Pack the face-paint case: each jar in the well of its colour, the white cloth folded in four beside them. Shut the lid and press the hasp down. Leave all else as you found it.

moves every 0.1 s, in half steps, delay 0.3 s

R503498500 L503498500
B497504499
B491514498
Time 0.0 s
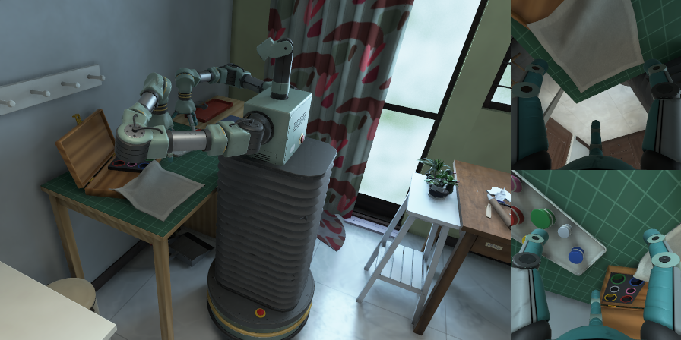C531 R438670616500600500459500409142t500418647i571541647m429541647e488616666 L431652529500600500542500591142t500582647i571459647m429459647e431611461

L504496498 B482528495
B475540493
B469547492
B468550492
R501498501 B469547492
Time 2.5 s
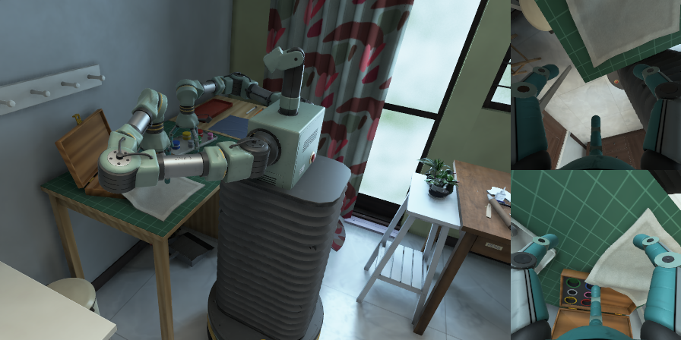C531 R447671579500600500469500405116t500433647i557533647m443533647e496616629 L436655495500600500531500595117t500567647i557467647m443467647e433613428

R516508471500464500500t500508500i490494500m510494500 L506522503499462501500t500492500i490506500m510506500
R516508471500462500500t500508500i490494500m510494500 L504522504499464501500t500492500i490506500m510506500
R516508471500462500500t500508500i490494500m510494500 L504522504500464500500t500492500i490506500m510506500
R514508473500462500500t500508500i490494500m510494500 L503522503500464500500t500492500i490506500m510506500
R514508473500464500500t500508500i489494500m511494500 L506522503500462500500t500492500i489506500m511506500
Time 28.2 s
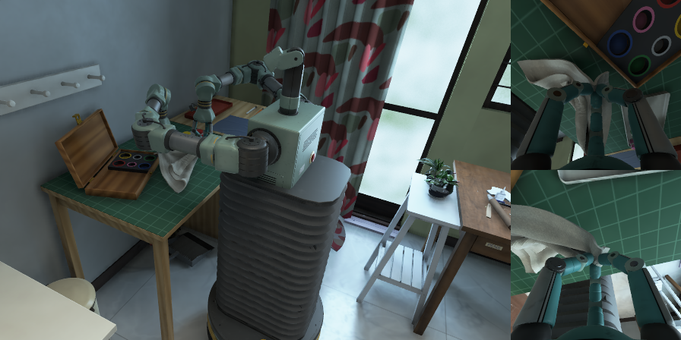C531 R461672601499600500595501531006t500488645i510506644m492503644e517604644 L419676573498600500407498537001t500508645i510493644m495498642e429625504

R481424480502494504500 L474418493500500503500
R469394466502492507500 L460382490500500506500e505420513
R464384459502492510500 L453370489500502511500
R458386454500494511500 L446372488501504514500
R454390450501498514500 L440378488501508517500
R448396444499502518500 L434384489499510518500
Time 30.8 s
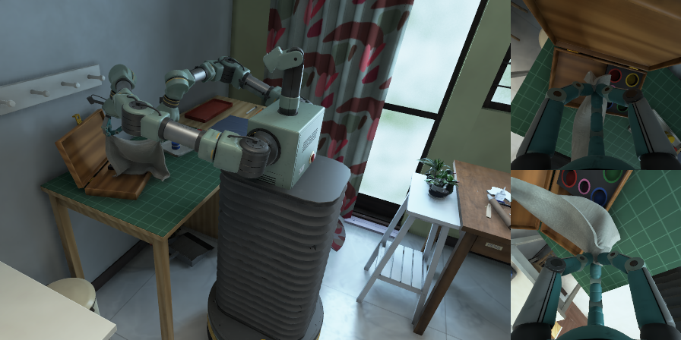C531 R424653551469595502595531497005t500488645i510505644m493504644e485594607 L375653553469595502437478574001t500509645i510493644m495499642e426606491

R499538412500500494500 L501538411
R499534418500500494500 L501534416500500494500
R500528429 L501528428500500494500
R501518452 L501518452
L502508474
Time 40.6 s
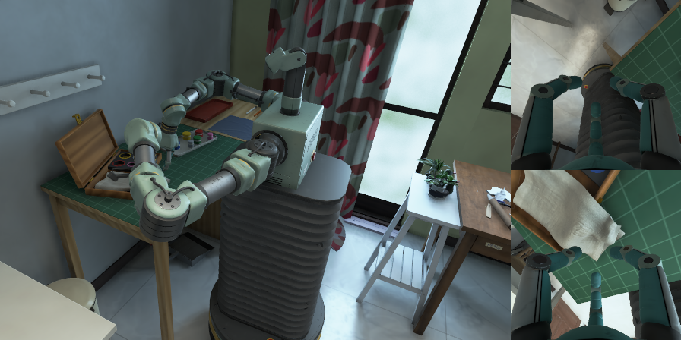C531 R426675540476597498597525508048t500468646i528516647m472516646e475608604 L441661453500600500425500566048t500532646i528484647m472484647e468617393

B496487581
L503496503 B495487584
B495486585
B495486585
B495487583
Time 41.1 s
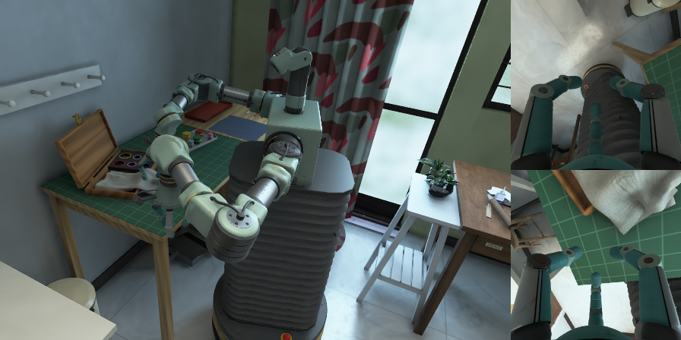C531 R427675512477597492591524533048t500468646i528516647m472516646e459608587 L465661432500600500410500544048t500532646i528484647m472484647e505617382

L502496504500500500500 B495487580
B496488575
B496489568
B497490560
B497491552
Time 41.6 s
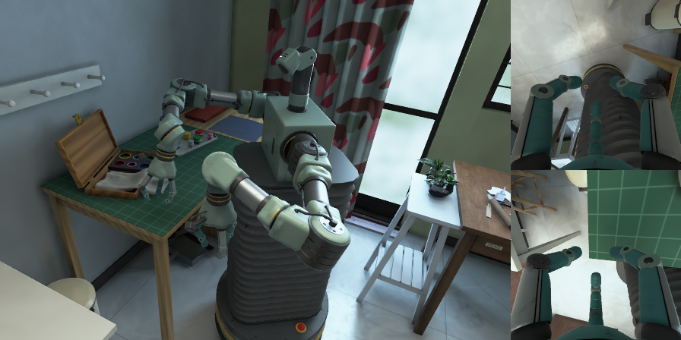C531 R438675483480597486578524558048t500468646i527516647m472516646e446608564 L497661417500600500401500516048t500532646i528484647m472484647e551617380

B497493543
B498495533
B499497522
hold
L499498501
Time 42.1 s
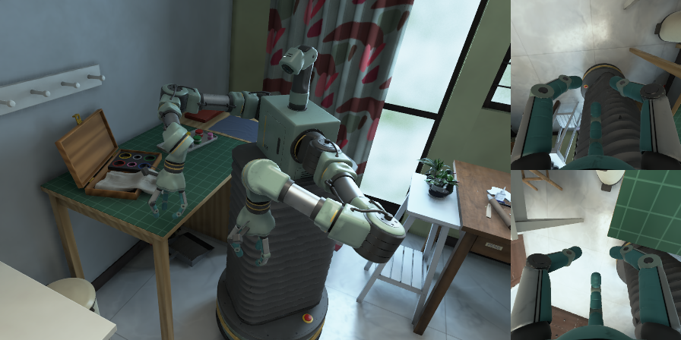C531 R449675466484597482565524572048t500468646i527516647m472516646e442608546 L519661413500600500400500497048t500532646i528484647m472484647e582617388

hold
hold
hold
R501498528500504500500t500497500i503502500m497501500
R499500557500508497500t500495500i505503500m495503500
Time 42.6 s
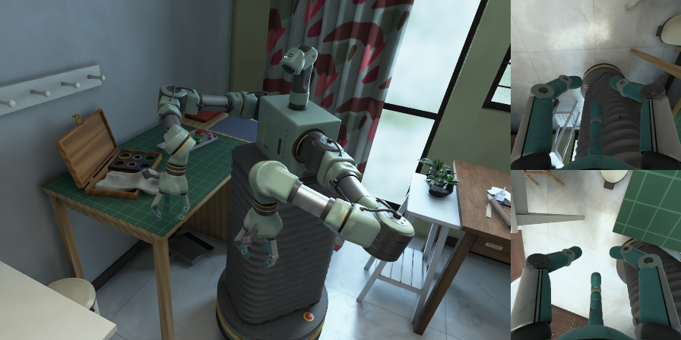C531 R451675464484597482563524574048t500468646i527516647m472516646e441608542 L522661412500600500400500494048t500532646i528484647m472484647e587617390

R498502593501512496500
R497502622500516494500m497502500
R497502639501520493500
R496502649501522493500
R498504650501522493500
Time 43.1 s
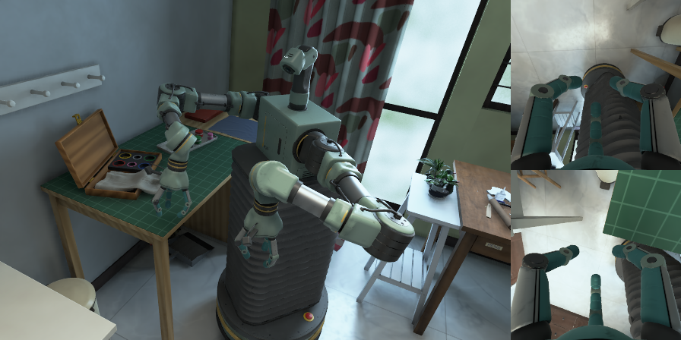C531 R450676472484597483566523571058t500463646i532518647m468519646e439608547 L522661412500600500400500494048t500532646i528484647m472484647e587617390

R498504653501522493500
R498504653501522493500
R498504653501522493500
R498504653501522493500
R498504653504522493500
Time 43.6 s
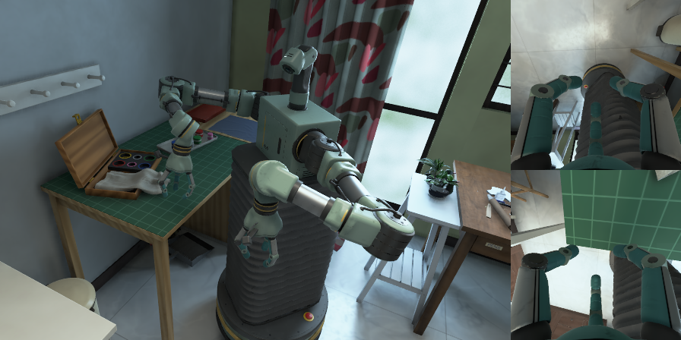C531 R450677500486598484577520561059t500463646i532519647m467519646e434609572 L522661412500600500400500494048t500532646i528484647m472484647e587617390

R498504653504522493500
R496504652504522493500
R496504652503522494500
R496504652503522494500
R498504653503522494500
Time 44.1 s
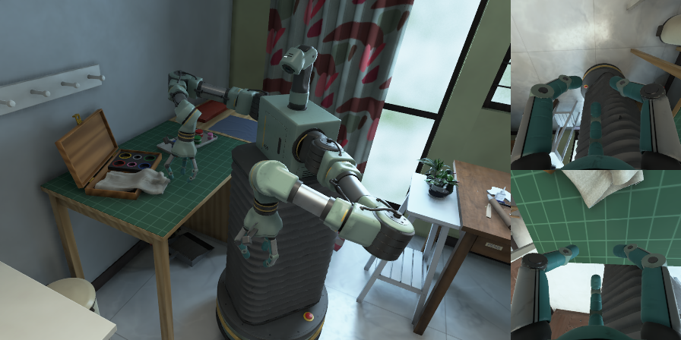C531 R449678529489599487586516549059t500463646i532519647m467519646e436611601 L522661412500600500400500494048t500532646i528484647m472484647e587617390

R499504651503522494500
R498504650503522494500
R498504650503522494500
R498504650503522494500
R498506650503522494500
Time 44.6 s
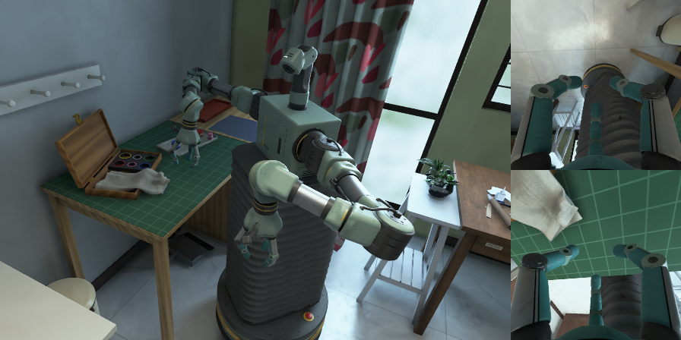C531 R448679559491599490592512536059t500463646i532519647m467519646e451614632 L522661413500600500400500494048t500532646i528484647m472484647e587617390

R498504650503522494500
R498504650504522496500
R496504652504522496500e631540564
R499504651504522496500e622534553
R498504650504522496500e616536542
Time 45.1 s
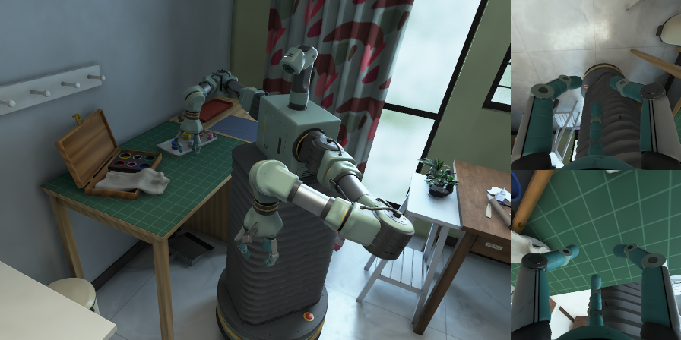C531 R448680587494599492597508522059t500463646i532519647m467519646e476620655 L522661413500600500400500494048t500532646i528484647m472484647e587617390

R499506651504522496500e606526532
R498504650504522496500
R498506650504522496500
R498504650504522496500
R498504650506522497500e558494510
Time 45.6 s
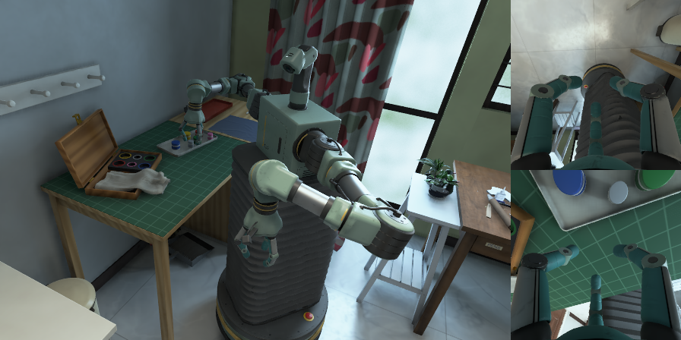C531 R447681617496600495600505508059t500463646i532519647m467519646e500627666 L522661413500600500400500494048t500532646i528484647m472484647e587617390

R499504651506522497500e546494507
R498504650506522497500e534498504
R498508647506522497500
R499514637506520497500
R500530606504516498500
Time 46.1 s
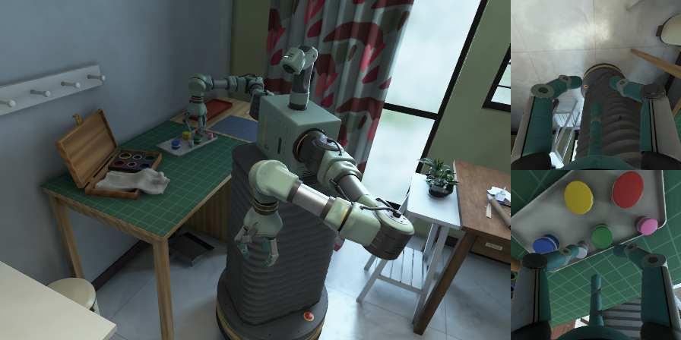C531 R447683646498600497600502493059t500463646i532519647m467519646e514627669 L522661413500600500400500494048t500532646i528484647m472484647e587617390

R500540568
R501536534
hold
hold
hold
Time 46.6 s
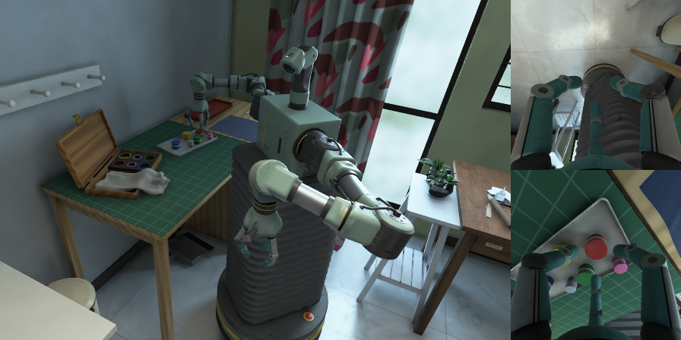C531 R446687667500600499598500482059t500463646i532519647m467519646e517627669 L522661413500600500400500494048t500532646i528484647m472484647e587617390

hold
hold
hold
R501498499
R501498496
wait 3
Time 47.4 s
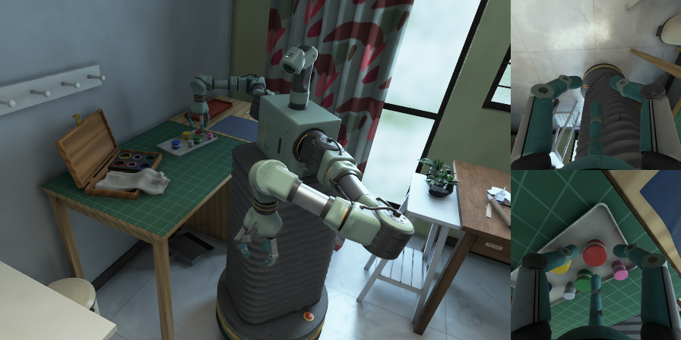C531 R446690668499600500598501482059t500463646i532519647m467519646e517627669 L522661413500600500400500494048t500532646i528484647m472484647e587617390

hold
R500512500t500504500i496497500m504498500
R499524499501500499500e489514498
R499532499t500504500i496497500m504498500
R500526500t500504500i496498500m504497500
R503516500t500504500i496498500m504497500
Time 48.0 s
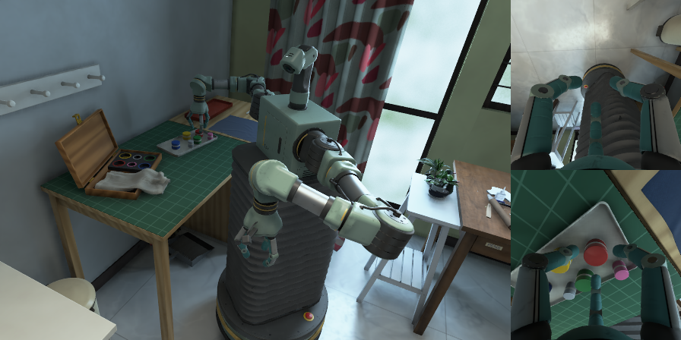C531 R446691668499600500598500482056t500464646i531518647m469518646e517628669 L522661413500600500400500494048t500532646i528484647m472484647e587617390

Rt500504500i496498500m504498500
Rt500504500i496498500m504498500
R501494499t500504500i496498500m504498500
R500472497t500504500i496498500m504498500
R494446492500502500500t500499500i499500500m501499500
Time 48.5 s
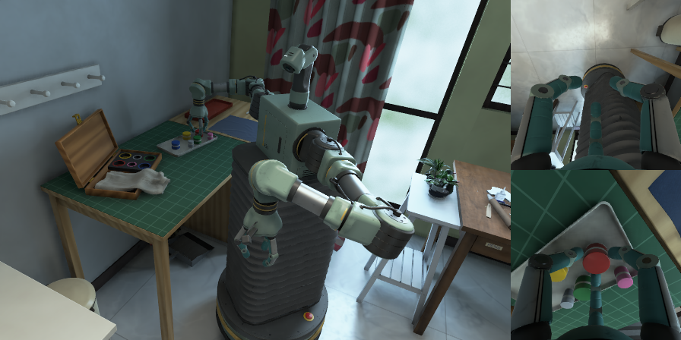C531 R446695668500600500598500482043t500471646i525514647m474515646e516630669 L522661413500600500400500494048t500532646i528484647m472484647e587617390

R478420471500506500500t500505498i492495497m507496497
R458412445500512500500t500511496i485491493m515491493
R434428418500516500500t500517493i479488489m521488489e426484489
R418454397500520500500
R409478383499524499500m519489491
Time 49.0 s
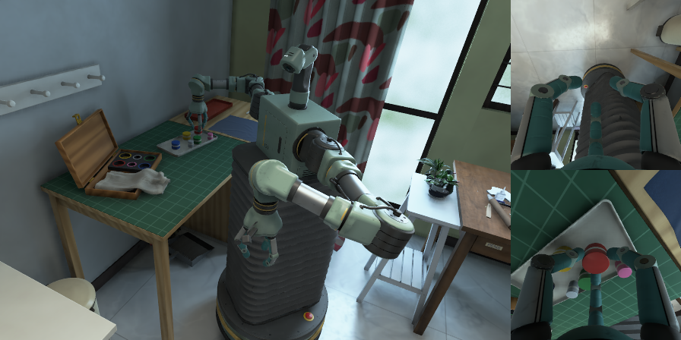C531 R444688666500600500598500480038t500473646i523513647m477513646e515627669 L522661413500600500400500494048t500532646i528484647m472484647e587617390

R404490379499526499500
R404496379500526500500
R404496379499524501500m519490491
R406496378499524501500
R404496377499524501500
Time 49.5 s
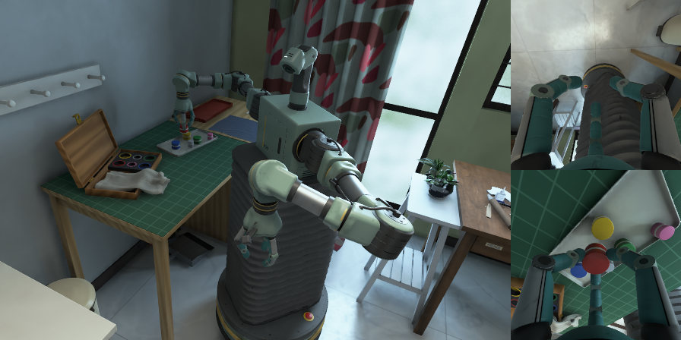C531 R428681646501600500594499466035t500474646i522513646m478512646e498624665 L522661413500600500400500494048t500532646i528484647m472484647e587617390

R404496377500526500500
R403498378500526500500e380478411
R403496378500526500500e389478405
R403496378500524503500
R406496378500524503500
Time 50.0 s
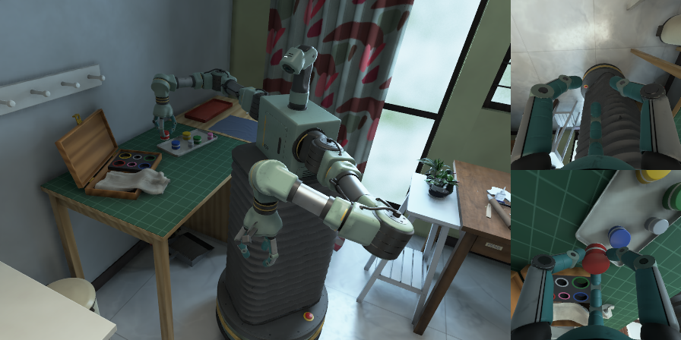C531 R409681623501600500587499451035t500474646i522513646m478513646e474621655 L522661413500600500400500494048t500532646i528484647m472484647e587617390

R406496378500524503500
R404496377500526500500
R404498379500526500500
R407504382500524500500
R415514392500522503500
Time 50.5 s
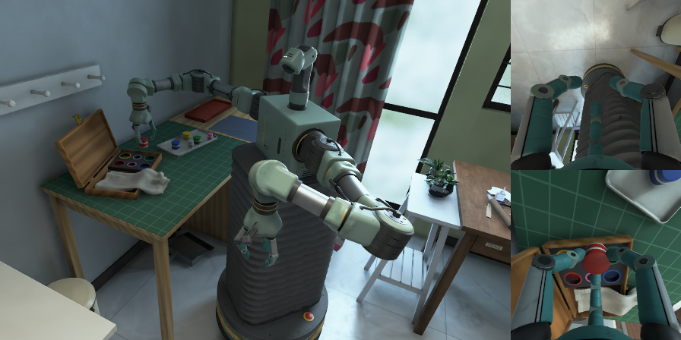C531 R389681600501600500578500437035t500474646i522513646m478513646e453617635 L522661413500600500400500494048t500532646i528484647m472484647e587617390

R439532419500516503500
R463546449
R483540477
R494524492499502501500
hold
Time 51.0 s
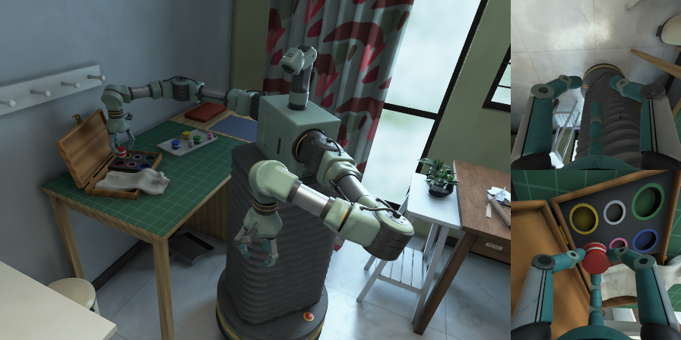C531 R372684579501600500568499427035t500474646i522513646m478513646e438619608 L522661412500600500400500494048t500532646i528484647m472484647e587617390

Ri481488490
hold
hold
R503506497501500501500
R504516496
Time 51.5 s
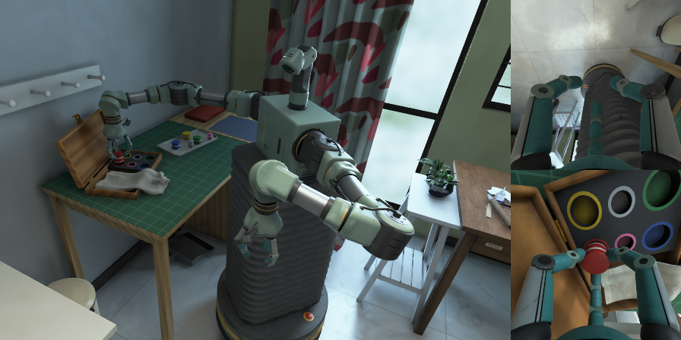C531 R371688577500600499567499426035t500474646i522513646m478513646e436622603 L522661413500600500400500494048t500532646i528484647m472484647e587617390

R503524494
R503528497
R503528497
R503526500
R503518500
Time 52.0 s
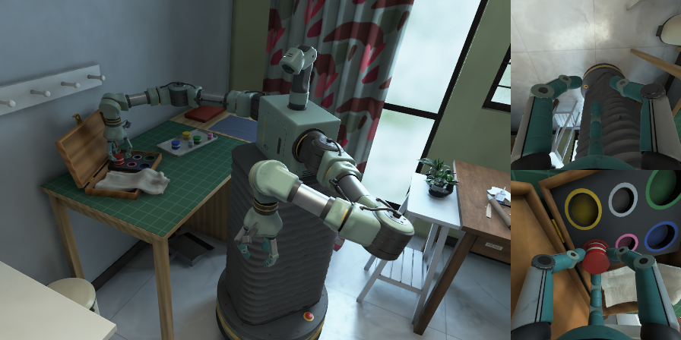C531 R371691576500600500567500426035t500474646i522512646m478513646e436623603 L522661413500600500400500494048t500532646i528484647m472484647e587617390

hold
hold
hold
Rt500508497i490494496m510494496
Rt500501500i499500500m501500500
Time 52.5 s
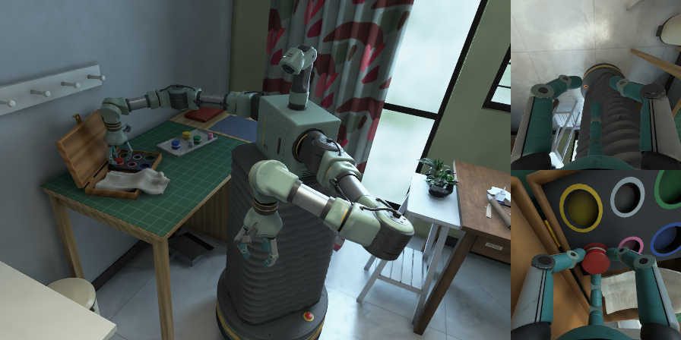C531 R371695576500600500567500426035t500474646i522512646m478513646e436626602 L522661413500600500400500494048t500532646i528484647m472484647e587617390

Rt500498500i501501500m499501500
R503500503t500497500i502501500m498501500
Rt500496500i503501500m497502500
Rt500492500i508504500m493504500
Rt500492500i508505500m492505500
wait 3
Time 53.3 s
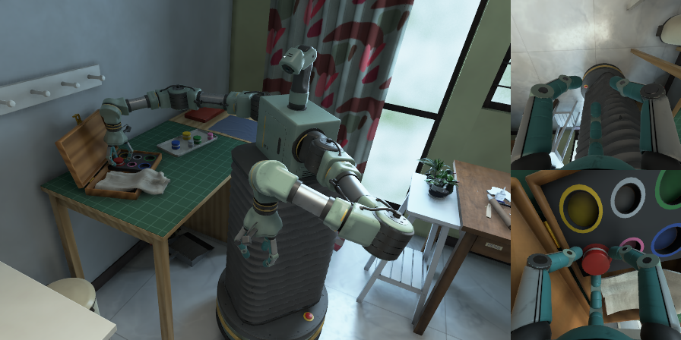C531 R371695576500600500567500426049t500467646i528516646m472516646e436626602 L522661413500600500400500494048t500532646i528484647m472484647e587617390

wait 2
R503484503
R506460505
R518440522
R537428548500500503500
R560438577
